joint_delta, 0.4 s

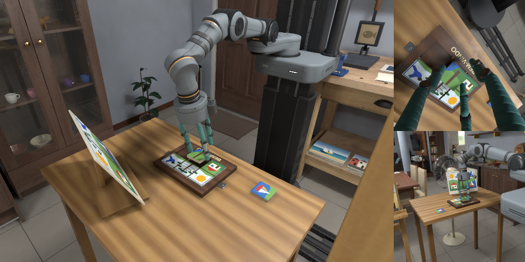R joints 10 -17 70 47 -21 90 -112, 654 51 57, -21 6 -98, -98 -2 21, 68. Torso joints 816. Base. Camera 1178 521 555, -62 -59 -52, -68 73 -1

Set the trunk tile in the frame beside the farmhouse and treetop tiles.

R509492511514518468507495
